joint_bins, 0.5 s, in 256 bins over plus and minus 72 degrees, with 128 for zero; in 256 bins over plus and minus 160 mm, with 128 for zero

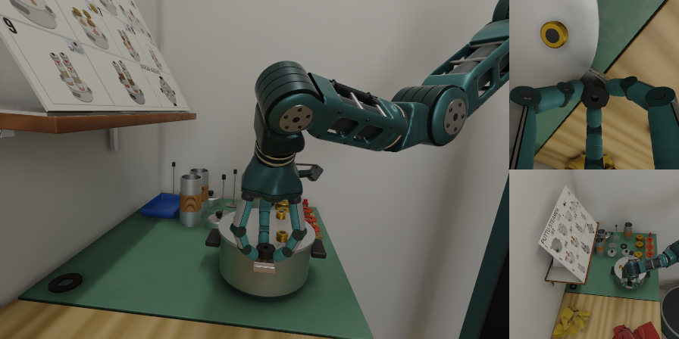R joints -28 47 52 -39 -112 -76, 559 185 124, 0 0 -100, -8 100 0, 28, tips 0 -22 151, 20 12 152, -18 11 152. Torso joints 726. Base. Camera 576 568 341, 2 -97 -22, -100 -4 7

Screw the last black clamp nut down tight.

127 109 164 130 159 61 63 128 124 128 131 130 128 126 129 128 128 128 128 128
